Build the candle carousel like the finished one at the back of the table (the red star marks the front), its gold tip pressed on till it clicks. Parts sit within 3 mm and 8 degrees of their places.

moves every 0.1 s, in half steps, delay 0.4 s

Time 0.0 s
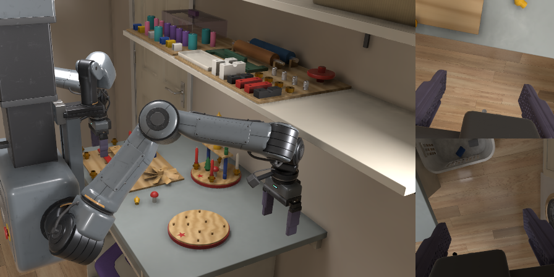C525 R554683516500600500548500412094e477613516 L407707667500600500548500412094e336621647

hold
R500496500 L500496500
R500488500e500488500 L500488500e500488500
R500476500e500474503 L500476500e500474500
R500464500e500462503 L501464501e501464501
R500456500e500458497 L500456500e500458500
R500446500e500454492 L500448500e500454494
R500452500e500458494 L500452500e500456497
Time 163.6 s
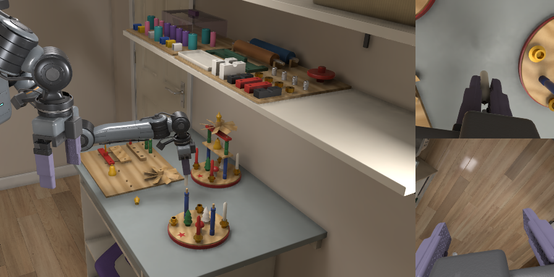C525 R430622464500600500476500403094e373551516 L493729665514599503509502400013e394684652

L520516464
L509508484
hold
hold
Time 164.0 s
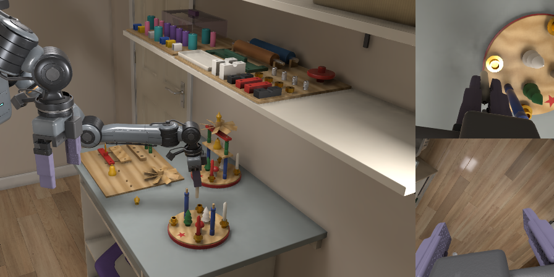C525 R430622464500600500476500403094e373551516 L503732647515599501500501400013e403677646

hold
hold
L500514500500502500500
L501524499
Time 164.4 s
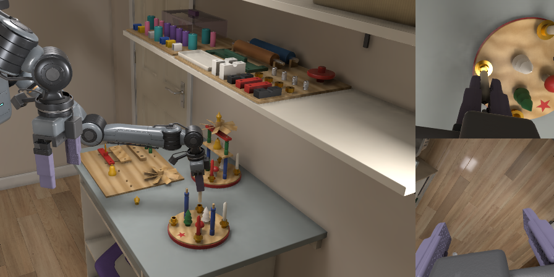C525 R430622464500600500476500403094e373551516 L505733644515599501501501400013e406675644

L501522499
L500516500
L500514500
L500514500
L500512500
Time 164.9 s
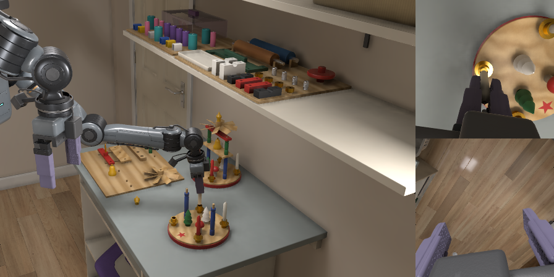C525 R430622464500600500476500403094e373551516 L505736644515599500500501400013e406675644

L500512500
L500508500
hold
hold
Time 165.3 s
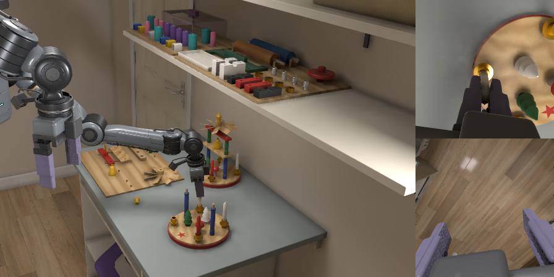C525 R430622464500600500476500403094e373551516 L505740644515599501500501400013e407674644

L500500500
hold
hold
hold
L500500500500500500513
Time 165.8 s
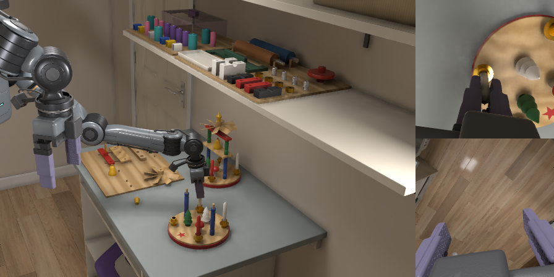C525 R430622464500600500476500403094e373551516 L505741644515599500500501400013e407674644

hold
hold
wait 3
L500494500
L500478500
